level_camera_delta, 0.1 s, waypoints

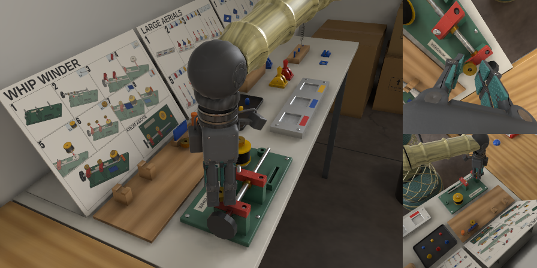R 11 433 480, -1 100 -1, 8 -1 -100, 36. Camera 537, -3 55 84, 100 5 0

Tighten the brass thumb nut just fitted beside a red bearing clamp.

R500501500500501500464
